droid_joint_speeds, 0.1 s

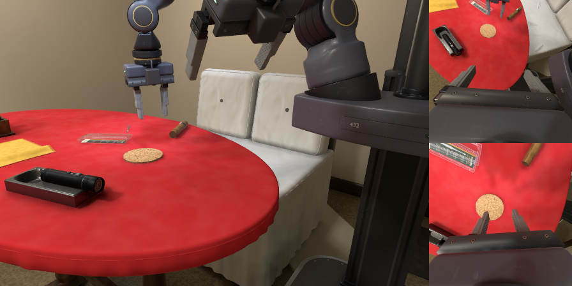R joints 30 29 -23 100 -10 39 75, 320 -525 111, -7 -3 -100, -89 44 5, 51. L joints -31 59 6 70 23 60 93, 429 -215 246, -34 -57 -75, -91 40 10, 110. Torso joints 533. Camera 786 37 267, -75 -58 -32, -62 79 2

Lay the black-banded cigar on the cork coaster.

[0.51, -0.23, -0.08, 0.21, 0.31, -0.23, -0.20, 0.53, 0.00, 0.00, 0.00, 0.00, 0.00, 0.00, 0.00, 0.00, 0.000]
